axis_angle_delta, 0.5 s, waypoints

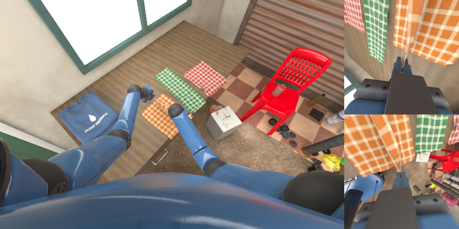R 513 -49 914, 29 -22 -93, 68 -64 36, 2. L 679 163 910, 47 -27 -84, -63 56 -53, 6. Base. Camera 95 3 1744, 47 2 -88, 4 -100 0

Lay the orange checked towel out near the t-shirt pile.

right position: -4.5 3.8 -5.3; rotation: -0.10 0.11 0.99 0.3; gripper: 0.2
left position: -4.5 3.6 -5.0; rotation: -0.79 0.53 -0.30 0.2; gripper: 0.0
base: 0.0 0.0 0.0
